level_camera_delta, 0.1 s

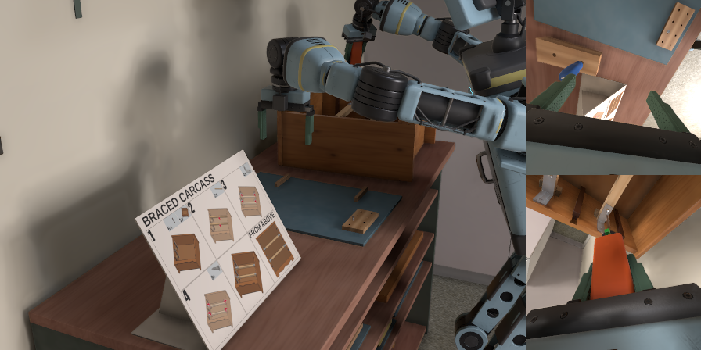R 318 432 2284, -15 92 37, -93 0 -37, 42. L 45 477 1486, -1 100 -1, 92 1 -40, 110. Base. Camera 750, -1 36 93, 100 2 0

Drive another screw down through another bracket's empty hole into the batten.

R501504497500500500490 L500500500 B500500500
